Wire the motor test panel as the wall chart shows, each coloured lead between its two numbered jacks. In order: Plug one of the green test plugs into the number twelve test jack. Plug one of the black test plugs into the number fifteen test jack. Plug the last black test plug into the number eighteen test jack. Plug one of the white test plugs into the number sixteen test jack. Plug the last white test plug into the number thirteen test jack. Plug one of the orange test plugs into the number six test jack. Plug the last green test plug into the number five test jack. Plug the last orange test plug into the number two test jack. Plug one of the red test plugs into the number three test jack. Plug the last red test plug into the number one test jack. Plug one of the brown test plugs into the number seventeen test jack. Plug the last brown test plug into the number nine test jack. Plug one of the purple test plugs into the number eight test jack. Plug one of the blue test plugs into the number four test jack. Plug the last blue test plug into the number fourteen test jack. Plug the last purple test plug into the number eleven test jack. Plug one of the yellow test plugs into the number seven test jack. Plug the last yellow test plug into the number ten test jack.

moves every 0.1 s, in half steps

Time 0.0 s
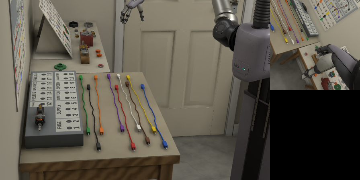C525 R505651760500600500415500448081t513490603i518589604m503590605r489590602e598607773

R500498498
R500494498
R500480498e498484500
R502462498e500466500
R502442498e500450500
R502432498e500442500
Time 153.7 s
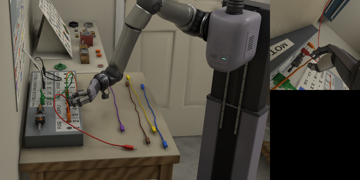C525 R452681606405524480520500402021t512523604i522557606m505555605r492534555e518600645

Ri498499499
hold
R504496500t500499500i498501499m500502500
R506488499i499501500
R510476501
R518456500500500498500
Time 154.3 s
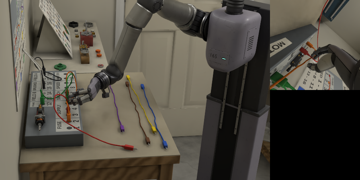C525 R453679606405524480520500402023t512522604i520557605m505557605r492534555e518599645

R528440499497498492500
R537436492492492483500
R545442485486486469500
R549458474483482456500e499444563
R551472468482480446500
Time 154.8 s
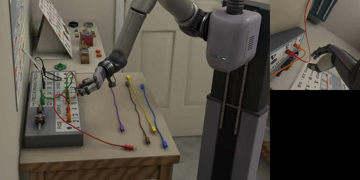C525 R460670604412538472526489404023t512522604i520557605m505557605r492534555e522588651

R552482462481478438500
R554486458484480433500
R555488456488480431500
R557488453492484430500
R557490451496486430500
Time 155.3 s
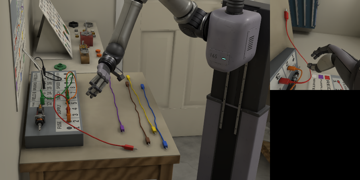C525 R471669595439568458528469409023t512522604i520557605m505557605r492534555e518583664

R559492449502490429500
R560492445508494429500
R564492442512498428500
R566494440518504430500e495510491
R565498438522508431500
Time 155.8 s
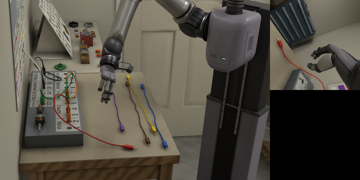C525 R484668585478590462515465408023t512522604i520557605m505557605r492534555e514585669

R567508436527516435500
R571522436529520438500
R571538436532528442500
R570554440532532448500
R562570445529534454500
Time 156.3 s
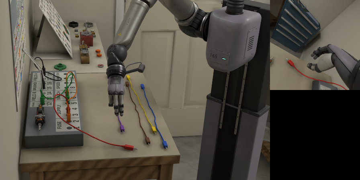C525 R497675574510598481490482402023t512522604i520557605m505557605r492534555e523586652

R553582454524534465500
R541590467517526476500
R526590479511518487500e488558465
R513576490e476552483
R506558497
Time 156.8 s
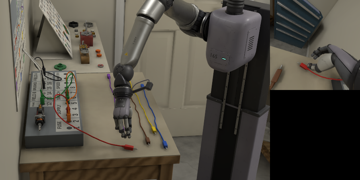C525 R504691569521597489475495403023t512522604i520557605m505557605r492534555e527596640

R502534500
hold
hold
hold
hold
R502506502500498498500
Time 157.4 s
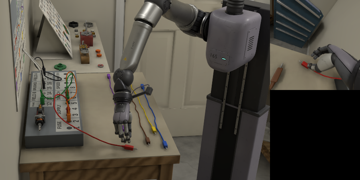C525 R504694568521597489474495404023t512522604i520557605m505557605r492534555e524599639

R502516504500494498500
R503528506500490498500
R503536506500488500500
R503538506500488500500
R503536506500490500500
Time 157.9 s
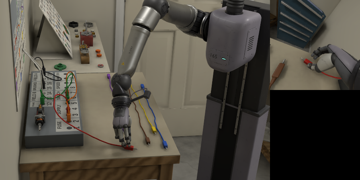C525 R504699569523597490480495402023t512522604i520557605m505557605r492534555e523603638

R502528504
R502520502500496500500
hold
hold
R502500500
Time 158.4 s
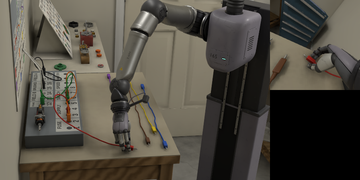C525 R504703570523597491483495402023t512522604i520557605m505557605r492534555e522606638

hold
Rt501499500
hold
Rt501504500i500495500m500496500
Rm500495500
Rt500504500i500494500
Rt500504500i500494500m500495500
Ri500494500m500495500
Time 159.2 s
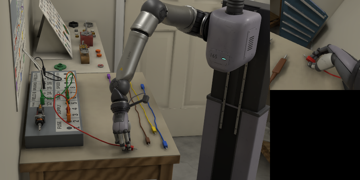C525 R504703570523597491483495402013t513526604i520551606m505553605r492534555e522606638

Rt500504500i500494500m500495500
Rt500499500i500499499m500495500
Rt500501500i499497499m500499500
Rt501509497i499494498m499497498
Rt502518494i498491497m499495497r500500498
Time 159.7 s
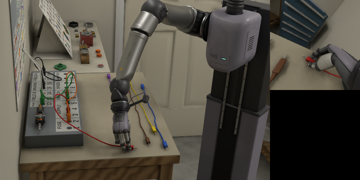C525 R504703570523597491483495402010t513526605i520548606m506549605r492534555e522606638

Rt502522492i498489496m499492496
Rr500500497
hold
Rr500500498
R502498500r500500498
R502492500
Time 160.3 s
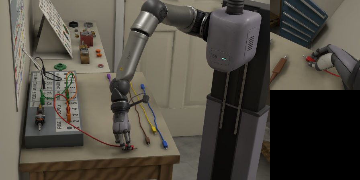C525 R504703570523597491482495402008t512528604i521547606m505549605r492534551e522607638

R502482500r500500498
R500456502496498504500
R496430502493494509500r500500498
R491402505484486518500t502514496i498492497m500495498r500501498
R485382510477480529500e489422564
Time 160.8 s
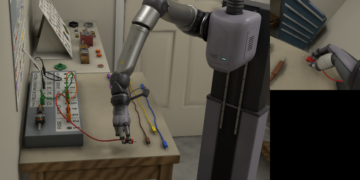C525 R503695570520597489485491401008t512528604i521547606m505549605r492534548e523600640

R479372512470476542500
R477370515468476552500t502514495r500501499
R477372515467478560500
R479378512469482564500
R479386512474488569500
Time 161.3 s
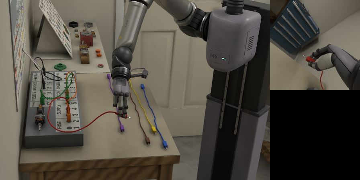C525 R497671571492595469505470405008t512527604i520547606m505549605r492535547e519586657

R475398513478492573500
R461418514482500576500
R443438516487506578500
R426462520493512577500
R414480522497516577500t503516494i498490496m500493497r499501500
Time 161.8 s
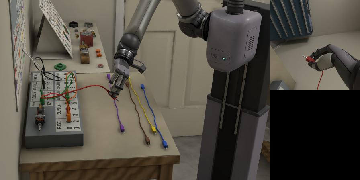C525 R488656574451577459523466409008t512527604i520547606m505549605r492536547e535576653

R410492522503518576500t503518494
R410500522509522576500t503520492i497489495m499492496e546542424
R412502520512524575500e527546437
R414506520516528571500e508550447
R419524517519526560500e489556455
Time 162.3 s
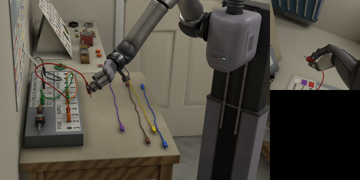C525 R470655578416546470523481405008t512528604i520548606m505549605r491536547e543583640

R427546512518524550500e467566461
R440578507514518535500e441574474
R452602503508512521500e433586477
R466612502t503516494i498490496m500493497e437590481
R478606502t502513496i498491497m500494498e454584481
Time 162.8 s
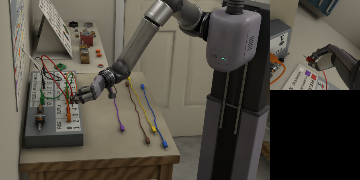C525 R458668579405527484515494401008t512528604i520548606m505549605r491536547e534597634

R490582501e468568485
R498556500i499491497
hold
R502514502
hold
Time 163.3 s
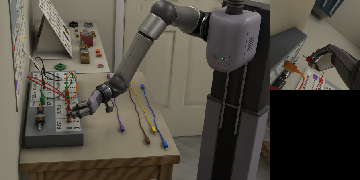C525 R456679580405526484515494401008t512527604i520547606m505549605r491536547e530606632

hold
hold
hold
hold
hold
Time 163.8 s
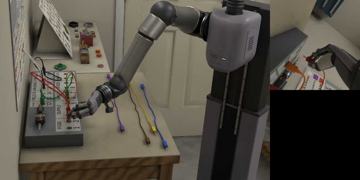C525 R456680580405526484515494401008t512527604i521547606m505549605r491536547e530606632

hold
R502506498500500502500
R502514498498500502500
R502524496496500502500
R502528496496500502500
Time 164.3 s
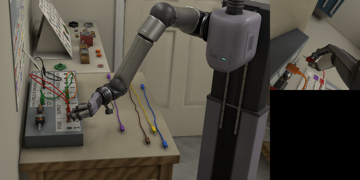C525 R456682579405526484515493401008t512527604i521547606m505549605r491536547e529608631

R502526498496500502500
R502520498
R502516500
R502510500
hold
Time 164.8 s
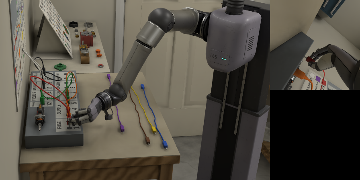C525 R456686579404525484515492401008t512527604i521547606m505549605r491536547e528612631

hold
Rt503515495
hold
hold
R502506502493500495500t504523491i497488495m500491495
R502510502489500491500t505531485i496484492m499487492
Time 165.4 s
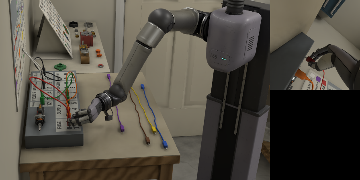C525 R456686579405525483515491402008t512527604i521547606m505549605r491536547e528613631

R500516504487500489500t505531484i496483492
R500522504489500491500t506535481i496481491m499485491
R500526504491500491500t508538478i497480490m501483490
R500526502491500491500t510540474i498477488m501481488
R500528504493500493500
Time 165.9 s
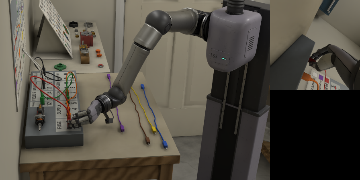C525 R456689579406528481514483403006t509529604i519547606m504549604r491536547e525615632

R498528504m500480488
R500514502500500498500
R500506502506500499500
R500504502
R500504502
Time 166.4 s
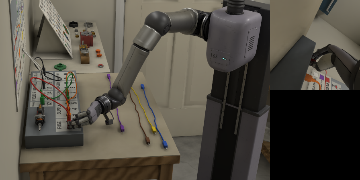C525 R456690579406529481514482403006t510530603i519547606m505550605r491536547e525616632

hold
R500504502502502500500
hold
hold
hold
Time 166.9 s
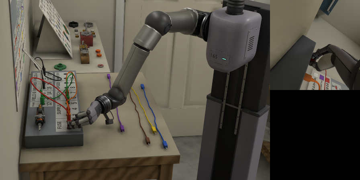C525 R456689579406529481514483403006t510529603i519547606m505549605r491536547e525615632

R500500500500500500500
hold
hold
hold
R502498500
Rt511539475i496477487m499479487
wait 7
R502500500t506524489i498486494m499488494
R502504502t501502500i500499500m500499500
R502506502t500499500i499501500m500501500
Rt500498500i499503500m501503500
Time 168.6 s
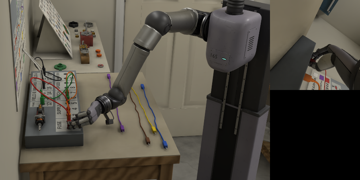C525 R456690579406529481514483403011t510527604i520549606m505551605r491536547e526615632

Rt501497499i499504499m500503499
Rt501494500i500508500m500507500r500499502
Rt502494500i500508499m500507500r500498505
Rt501497501i500506500m500503501r501498505
Ri500502500r501499505
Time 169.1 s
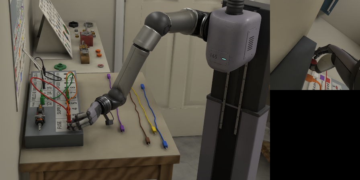C525 R456690579406529481514483402024t512521604i520557605m505558605r491534552e525616632

Rr500499504
Rt501500500
R504494502r500500502
R512490503
R523482503
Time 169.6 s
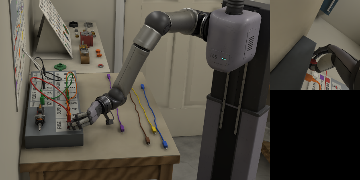C525 R456690580406529482514483402024t513521604i520557605m505557606r492534555e526615632

R535468506
R545444507500500498500
R553426508495504494500
R559414507490512485500
R565416505481520474500
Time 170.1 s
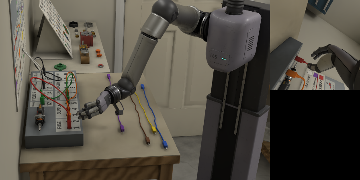C525 R465679581407532483510480403024t513521604i520557605m505557606r492534555e531604632

R569426502474528463500
R574440500467534453500
R576454499464538450500
R580464499462540446500
R583474501464540446500
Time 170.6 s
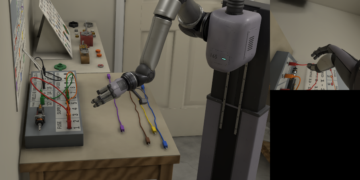C525 R479670581418557494479461410024t513521604i520557605m505557606r492534555e539589637

R583482501464540446500e519456528
R583488503464540446500e513462529
R583492503464542446500e507468527
R583494503466542446500
R583496503466542446500
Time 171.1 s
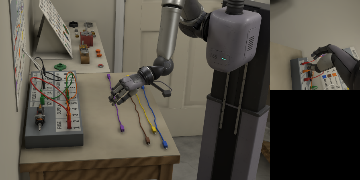C525 R495668582442581496442456431024t513521604i520557605m505557606r492534555e542582642

R583500503466540446500
R579508503468540445500
R575520504468540445500
R573532504468540445500
R569544504467540443500
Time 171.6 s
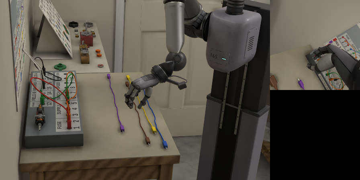C525 R510672582472595488414470459024t513521604i520557605m505557606r492534555e540579646

R565556505470538445500
R557566506474536451500
R547578505479530458500
R532588502487520471500
R520586502492512483500
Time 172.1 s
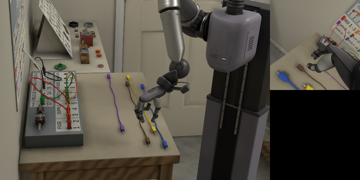C525 R520686583497597477402492481024t513521604i520557605m505557606r492534555e533585643

R510572501
R506550501498502496500
R504528502
hold
hold
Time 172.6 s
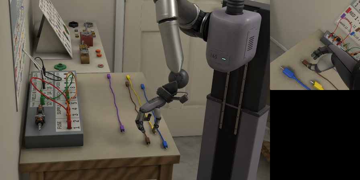C525 R521694583499597476402495482024t513521604i520557605m505557606r492534555e531592639

hold
hold
R500512500
R500524500
R500540502500502500500
R500546502
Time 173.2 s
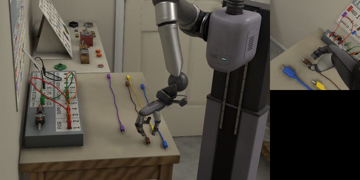C525 R521698583499597476402495483024t513521604i520557605m505557606r492534555e531594638

R500542502
R500532500
R502520500
hold
hold
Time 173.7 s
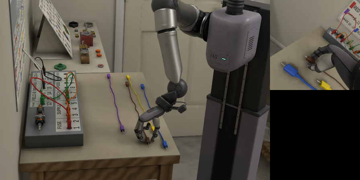C525 R521703583499597476402495483024t513521604i520557605m505557605r492534555e531599635

Rm501500500
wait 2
Rt500505500i500495500m500495500
hold
Ri500494500m500495500
Rt500504500i500494500m500495500
Rt500504500i500494500m500495500
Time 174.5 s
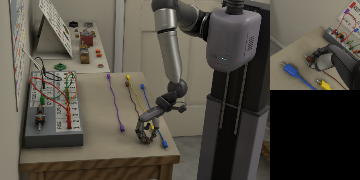C525 R521703583499597476402494483013t513526604i520551606m506552605r492534555e531599635

Ri500494500m500495500
Rt500499500i500499499m500494500
Rt500505499i500496499m499498499
Rt501513496i499493497m499496497r500500498
Rt502521492i498490496m499493496
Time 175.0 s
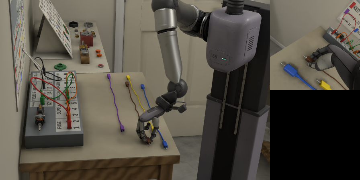C525 R521703583499597476402495483009t513527605i520548606m505549605r492534555e531599635

R502500502t502521492i498489496m499492496r500500497
hold
Rm499491496r500500498
Rr500500498
R500496500t502514495i497492497m500494498r500500498
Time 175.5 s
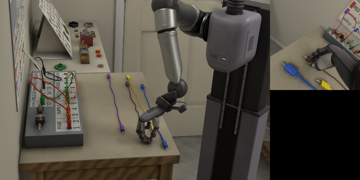C525 R521703583499597476402495483008t513528604i521548606m505549605r492534551e531599635

R502490500r500500498
R498474502500500502500r500500498
R495450507501500506500r500500498
R486422518502500516500
R473400531505498526500
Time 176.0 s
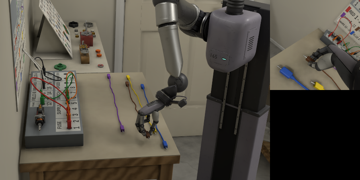C525 R519696584495597476402491483008t513528604i519548606m505549605r492534548e531594637

R459386547510496537500r500501499
R446378558513494547500
R439376567518492554500
R436376572520490556500t502515495i499491497m500494497r500501499
R432378574525490558500t502517494i499490496m500493497
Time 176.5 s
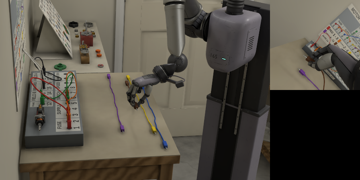C525 R508673596467593484410463476008t513528604i520548606m505549605r492535547e539579647

R428384577527490557500t502519493i498489496m500492496
R421398581530488555500t503520492i497489495
R413418588532488555500
R404444595536486552500t502514496i499492497m499495498
R397466602538486550500t502516494i499491496m499494497
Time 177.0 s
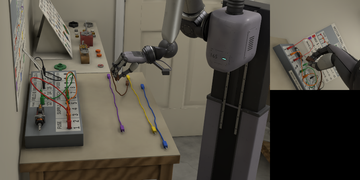C525 R490656612436577497430441459008t513528604i520548606m506549605r492536547e547569656

R393484607539484546500t502518493i499489496m499493496
R390496609541484544500t503520492m499492496
R390502611543482541500
R388504611545482539500e437534491
R388504613548482535500i497488495e431538496
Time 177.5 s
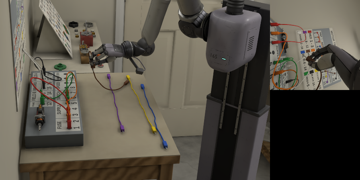C525 R468654633417556507454439436008t513528604i521548606m505549605r492536547e540573654

R386502613550482533500e426542500
R386502613552482530500
R386502613553482526500
R386502615555482522500t502518494i497489496m500493497
R386502615557480520500t502516494i497490496
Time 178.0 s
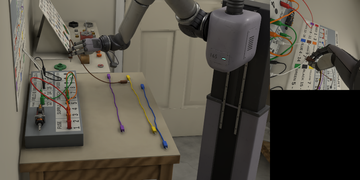C525 R445654654407536511473457414008t513528604i520548606m506549605r492536547e526581655

R388502615556480516500t502514495i498491497m500495498
R388502613556482512500t502515495m499494498
R395514604553484508500
R403532587547488507500t502514495
R421560563535490504500t502516494i497490496m500493497
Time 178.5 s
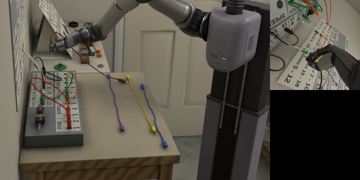C525 R424657674404525511485487402008t513528604i521548606m505549605r492536547e512593659

R438588537523494503500t503519493i497489495
R458604519t503520492i497488495m499492496
R475606507m499492496
R486590504t503517494i498490496m499493497
R494566501t502514496i498491497m500495498
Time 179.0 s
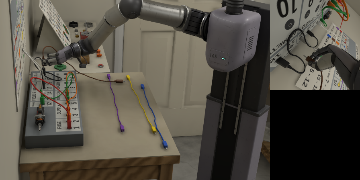C525 R416675677403524511488494401008t513528604i520548606m505549605r492536547e502610664

R500540500t502514495
Rt502515495
hold
hold
hold
R502508500
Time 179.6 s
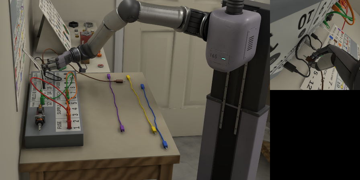C525 R416679677403524511487494401008t513528604i520548606m506549605r492536547e501614665

R502516500
R502526498
R502530498
R502528498
R502522498
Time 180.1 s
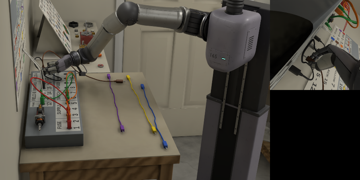C525 R416684677403524511487494401008t513528604i520548606m506549605r492536547e500617665

R502516498
R502512500
hold
hold
hold
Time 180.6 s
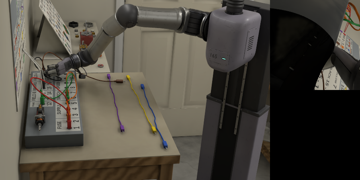C525 R416686677403523511487494401008t513528604i520548606m506549605r492536547e500619666

Rt502516494i498490496m499494497
Rt503518493i498489495m499493496
Rt503520492i498488495m499492496
R502500500500500498500t504525490i497486494m500490495
R502504502490500497500t506536480i496480490m499484491
